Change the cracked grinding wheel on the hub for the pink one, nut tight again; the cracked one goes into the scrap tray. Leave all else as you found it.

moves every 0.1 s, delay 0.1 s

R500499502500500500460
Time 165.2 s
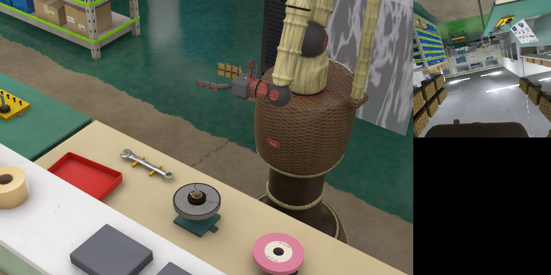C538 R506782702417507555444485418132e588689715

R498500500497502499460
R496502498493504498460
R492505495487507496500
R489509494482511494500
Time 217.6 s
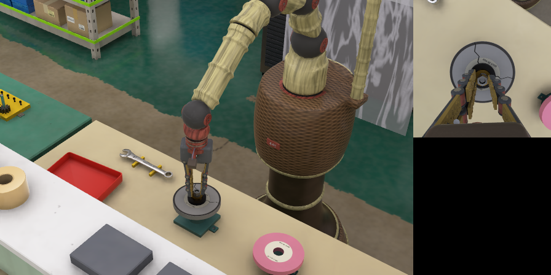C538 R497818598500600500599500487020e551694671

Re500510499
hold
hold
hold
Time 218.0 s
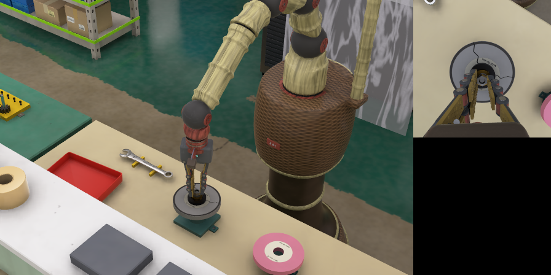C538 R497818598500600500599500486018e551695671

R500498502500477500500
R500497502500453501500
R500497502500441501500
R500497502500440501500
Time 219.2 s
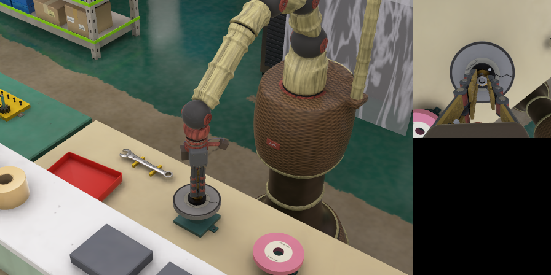C538 R497818598500600500473500596018e551694671

R500496503501440501500
R500496503501440500500
R500496503501440500500
R500496503501440501500
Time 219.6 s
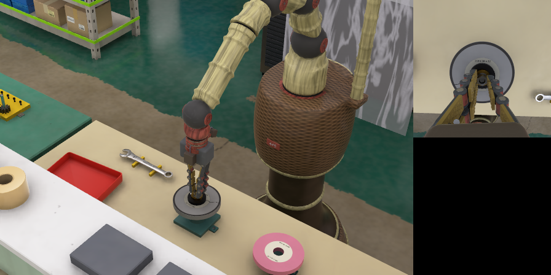C538 R497818598500600500411500545018e551694672

R500495503501440501500
R500495503501440501500
R500495503501440501500
R500495503501443501500
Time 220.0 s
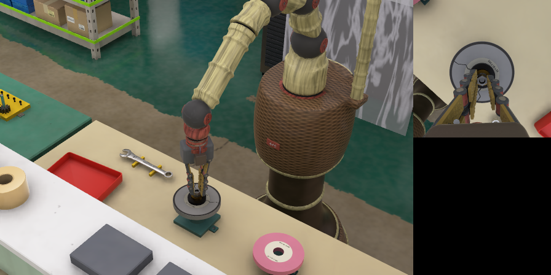C538 R497818598500600500407500464018e551694672

R500496502501456501500
R500499502501471500500
R500500500500486500500
hold
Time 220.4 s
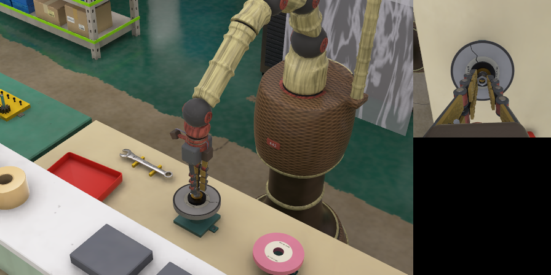C538 R497817598500600500446500416018e551693671

R500500501
hold
hold
R499491502
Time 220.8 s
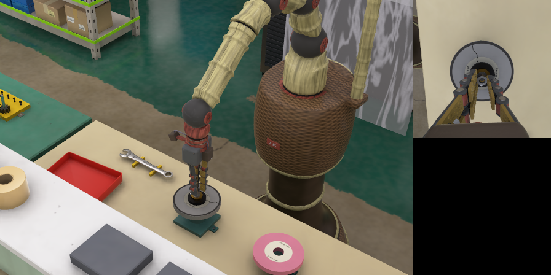C538 R497817598500600500450500413018e551694671

R497485502
R487484503500502500500
R476491504500504499500
R461501503500506499500
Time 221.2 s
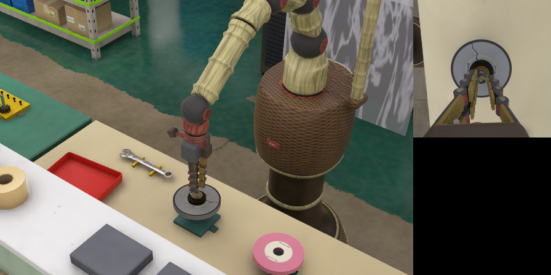C538 R495814598500600500449500414018e551692672

R452509503500507500500
R450517503500507501500
R453523504499506501500
R459529504499506501500
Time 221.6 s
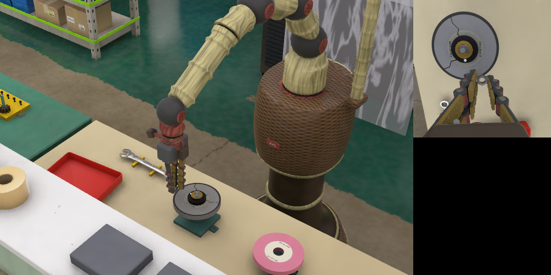C538 R477817599501600501442501419018e540701670

R464535504499505501500
R472540503500504501500
R481542502
R490538501499502501500
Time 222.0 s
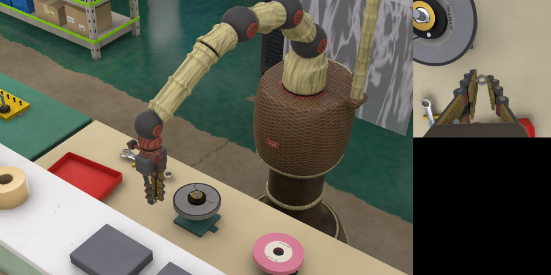C538 R462831600501600500436501423018e529715667

R496530500
R500522501
R501516501
R501510501
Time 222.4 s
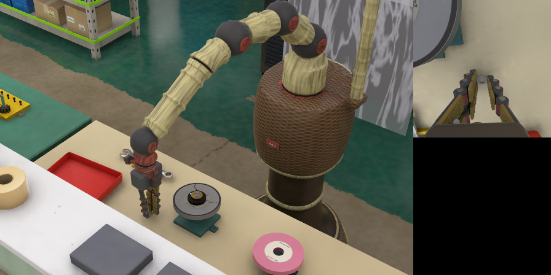C538 R459844600501600500435500424018e525724665

R501505501500500501513
R501501501500499500500
R501499501500498500500
R500499501500498500500
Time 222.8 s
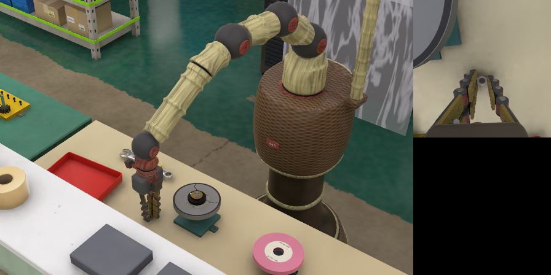C538 R459848600500600500435500424019e525725664

hold
hold
hold
hold
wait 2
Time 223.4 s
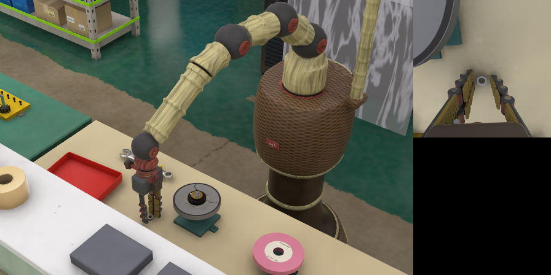C538 R459849600500600500436500423031e525726664

hold
R501498501
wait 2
R501489501500500500540
R501478501500500500540
R501463501500501500540
R503455502500502500540
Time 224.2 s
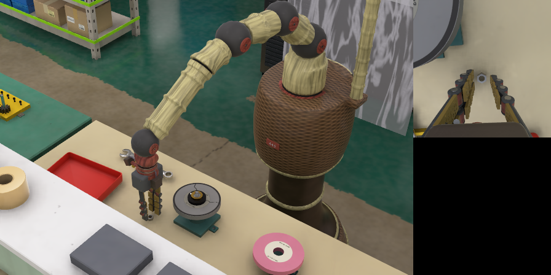C538 R459843600500600500436500423031e526723665

R507451501500502500540
R514453500500501500537
R524459500
R533464499500499500500
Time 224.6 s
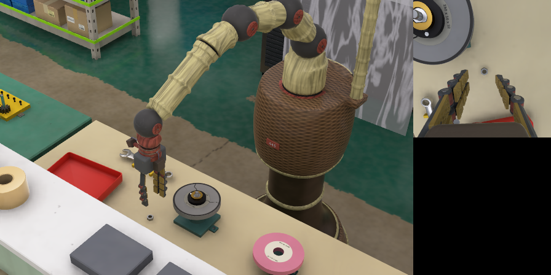C538 R462827600500600500435500424052e530712668

R543470499500498499500
R549476498500497499500
R552485499500496499500
R551493498501496499500
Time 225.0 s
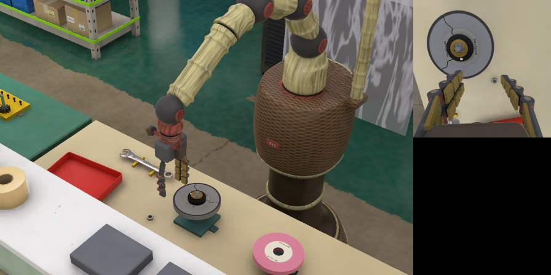C538 R481814599500600499437499422073e541699671

R543501499501497499500
R531507499500497499500
R517515501
R506520501
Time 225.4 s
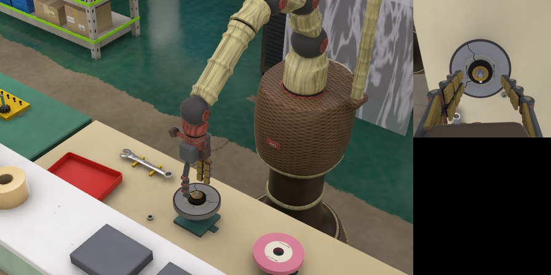C538 R496816598500600500441500419073e550693671

R501521502500501500500
R499518501500502500460
R500509502500501500460
R500502502500499500460
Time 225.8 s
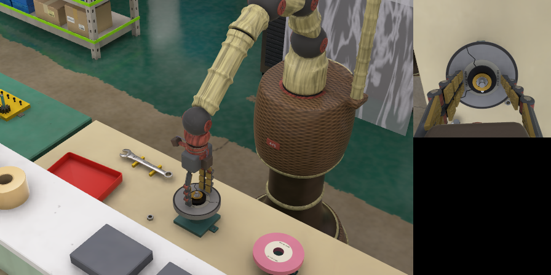C538 R497824598500600500440500420073e550696669

hold
R500498502499499500460
R500498501499500500460
R500498501500500500490
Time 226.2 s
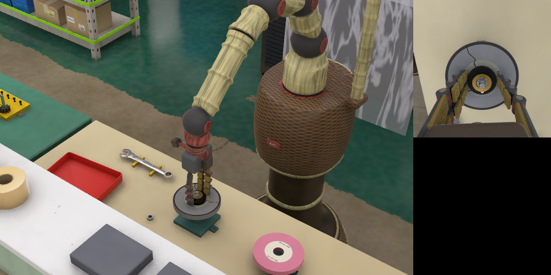C538 R497824598500600500441500420057e549697669

R500498501500500500490
R500498501500500500490
hold
hold
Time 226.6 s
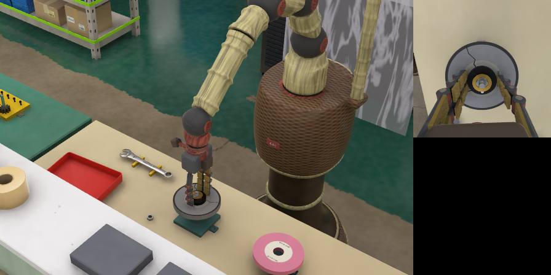C538 R497824598500600500441500420056e549697669

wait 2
R500492502
R500485502
R500477501
R501474502
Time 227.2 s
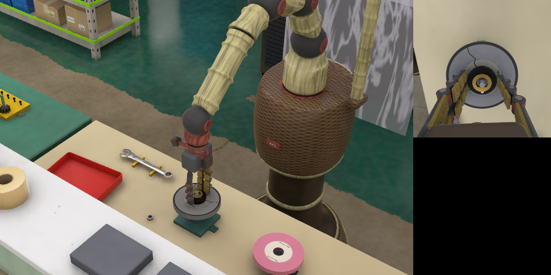C538 R497823598500600500441500420056e550696670

R505477502
R510483503500499500500
R521490504500497500500
R532495506500496500500
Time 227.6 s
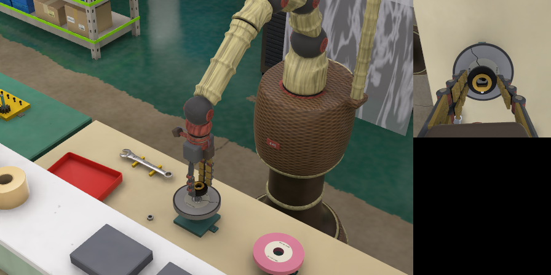C538 R499814598500600500441500419056e553691672

R540500507500495500500
R543505508500495499500
R542512508500494499500
R538517507500495499500
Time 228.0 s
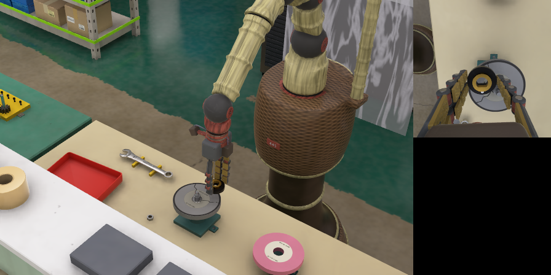C538 R514815600500600500446500416056e560686675

R532521506500495500500
R528524506500496499500
R524528505500497499500
R520533504500497499500
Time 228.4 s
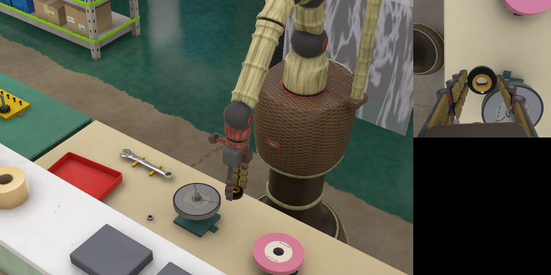C538 R526822602500600500452500412056e565687674

R514535503
R509533503
R505528502
R502523502
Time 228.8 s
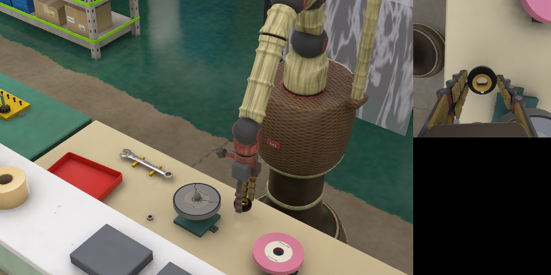C538 R534838603501600501455501411056e565693669

R500518501
R500513501
R500507502
R500503502499499501518
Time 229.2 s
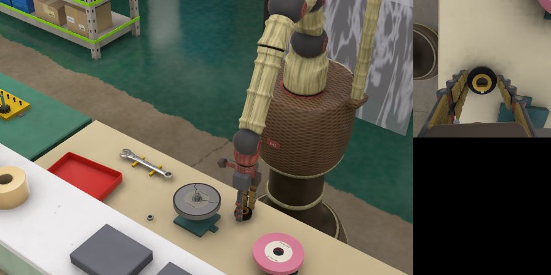C538 R534847603501600500454501411056e564698665

Re502512503
R500499502500498500500
hold
R500499501
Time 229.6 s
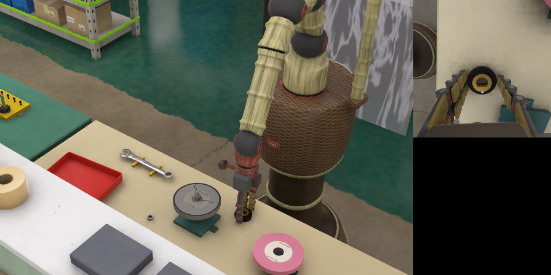C538 R534848603500600500456500410059e564699666

hold
hold
hold
hold
hold
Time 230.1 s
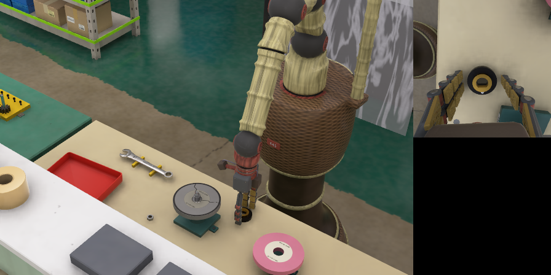C538 R534848603500600500456500410074e564699666

R500489501
R500480502498500501470
R498473503491500504500
R497476507483501508500
R494479512476502512500
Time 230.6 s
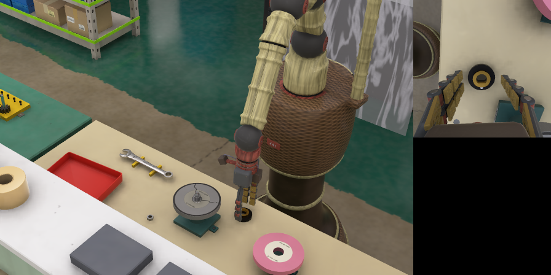C538 R534843603498600495456495410074e566695670

R493483517473503514500
R490488520471503515500
R489491520471503515500
R488493521471504515500
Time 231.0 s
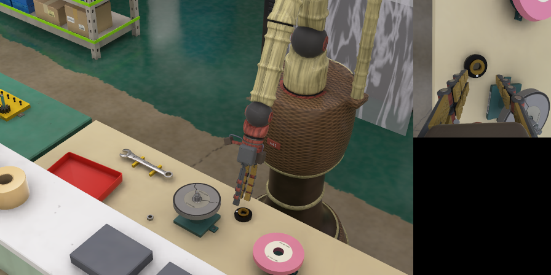C538 R532836608482592466457461418054e573686687

R486493521471505516500
R486495522471505517500
R486495521471505517500
R485495520472505518500
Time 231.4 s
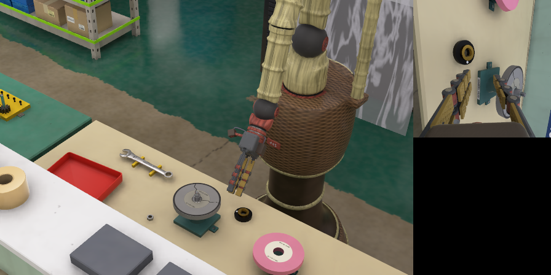C538 R526834616459561432468421448044e573693694

R484496519473505518500
R483497514475505517500e471561470
R482498508476504516500
R483499499482503513500e473551469
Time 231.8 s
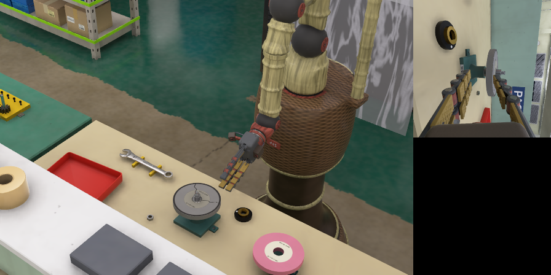C538 R520832623444522420487402482044e566713689

R488499494489502508500e481534476
R493498494495501504500
R498499498
hold
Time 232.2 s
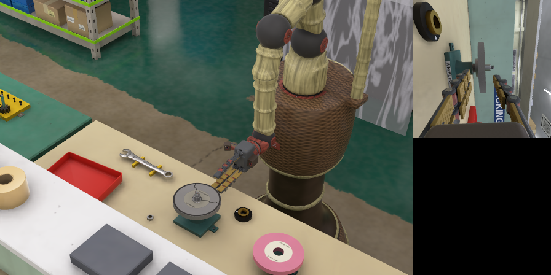C538 R515832621441500420500400500044e558727680

hold
hold
hold
hold
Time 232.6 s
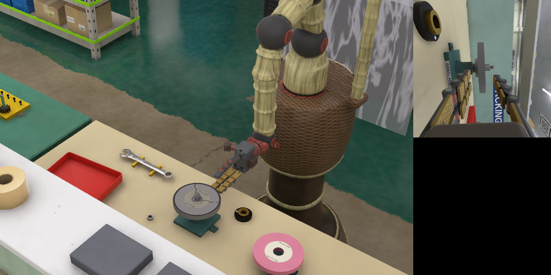C538 R515832621440500420500400500044e558727680

R499499501
hold
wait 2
R494498494500500500494
R488498487
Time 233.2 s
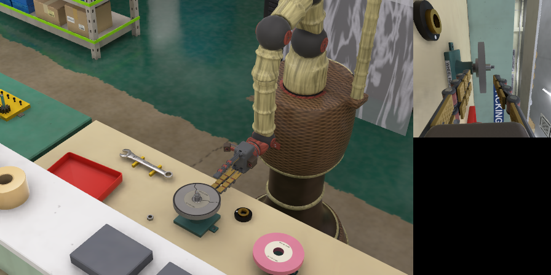C538 R514832621440500420500400500044e557728680

R483498481
R483499481
R486498483
R490498487500500499462
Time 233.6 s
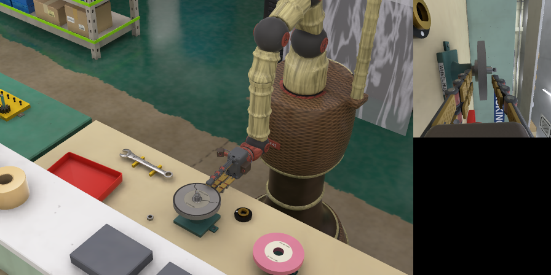C538 R508832613440500420500400500038e556728678

R494498492
R496498496
hold
hold
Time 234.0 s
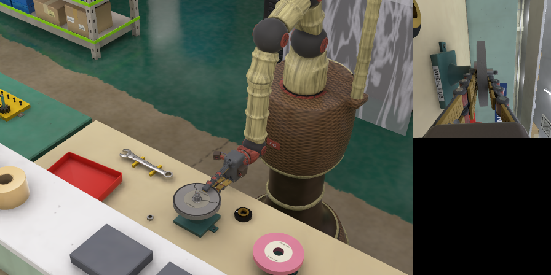C538 R505832610440500420500400500016e555728677

hold
hold
R500489502
R500478502
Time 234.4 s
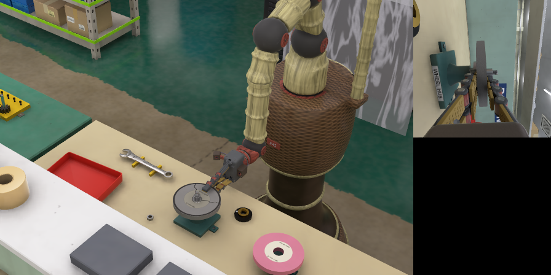C538 R505832610440500420500400500015e555728677

R500466501
R499462502
R493468503498501501500
R483477505499503501500
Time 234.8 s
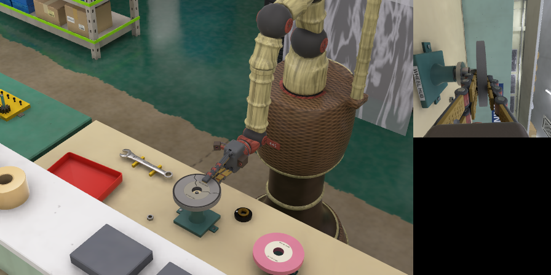C538 R505823610440502420498400498015e558718681

R467484509501506500500
R453489514502508498500
R444489517502509497500
R442491519502510497500
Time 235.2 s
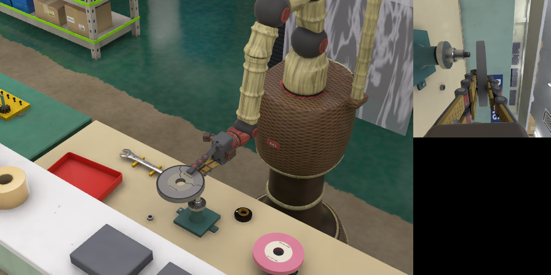C538 R494816613435506424496400496015e556711686

R442492519503510498500
R442494519503510497500
R442495518503509497500
R442495518503509497500
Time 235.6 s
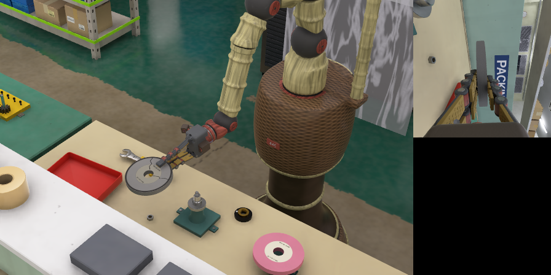C538 R467815621425515435489401491015e549707691

R442496518503509497500
R442496519502508496500
R443497518502508496500
R443498519502507497500
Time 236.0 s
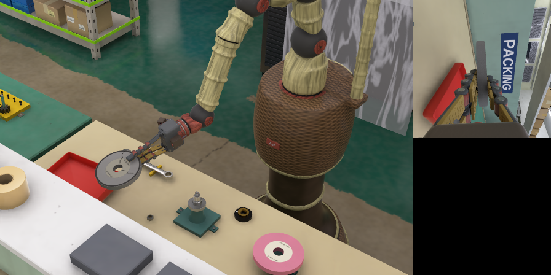C538 R443815628420523445481403487015e541706695

R443500518502507497500
R443501518502507497500
R444503517502507496500
R446506516502506497500
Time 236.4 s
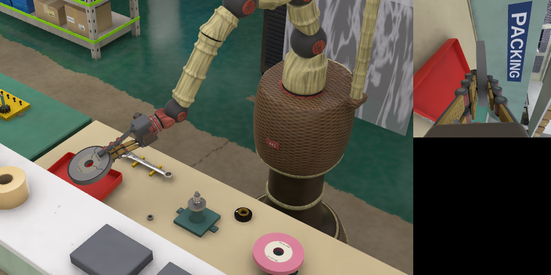C538 R423816635417530453474405485015e532708697

R452510515502505497500
R462514512501504498500
R478515507500503499500
R492515503500501500500
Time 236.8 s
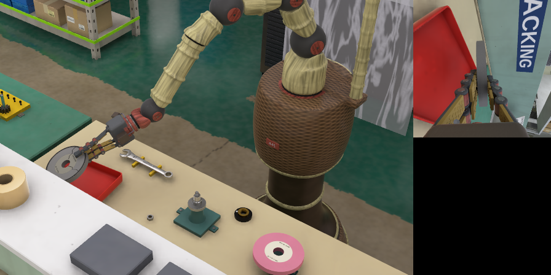C538 R401823641416538460466407484015e522715698

R500508500
hold
hold
R502497500
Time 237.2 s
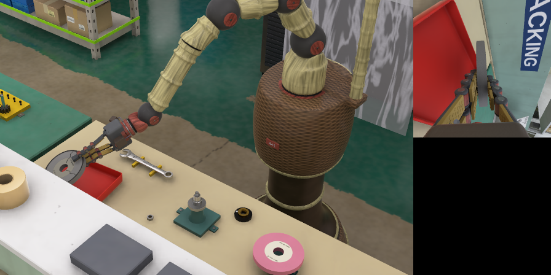C538 R400826641416538461465408484015e520719698

R501497500499500502500
R501497500
hold
R502501500
